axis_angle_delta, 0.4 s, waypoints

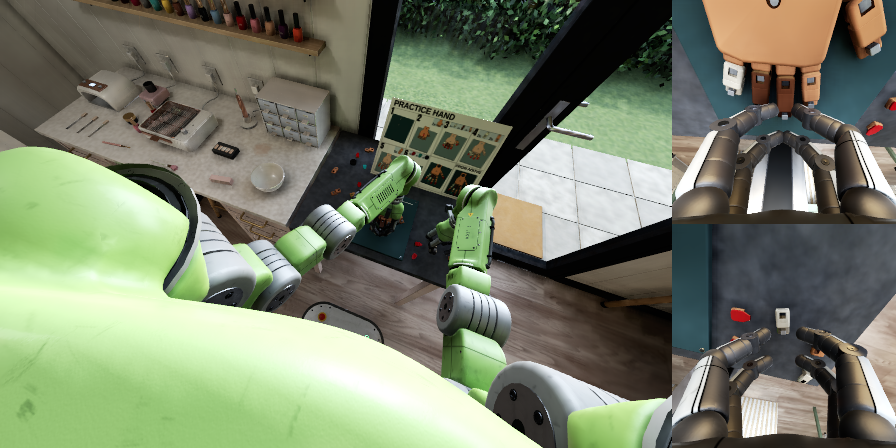R 487 -210 49, -13 -5 -99, 36 -93 0, 27, tips 19 -22 146, 18 22 146, -18 21 146, -18 -22 146. L 477 4 44, -32 1 -95, 4 -100 -2, 12, tips 19 15 146, 18 -13 146, -18 -6 147, -18 4 147. Base. Camera 91 23 798, 41 17 -90, 38 -93 0

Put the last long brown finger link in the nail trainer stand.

right position: 0.0 0.0 0.0; rotation: -0.02 0.18 -0.98 0.9; gripper: 2.7; thumb: 0.0 0.0 0.0; index: 0.0 0.0 0.0; middle: 0.0 0.0 0.0; ring: 0.0 0.0 0.0
left position: 0.0 0.0 -0.1; rotation: -0.55 -0.26 0.79 0.6; gripper: 1.7; thumb: 0.0 0.3 0.0; index: 0.0 -0.3 0.0; middle: 0.0 -0.3 0.0; ring: 0.0 0.3 0.1
base: 0.1 0.0 0.0
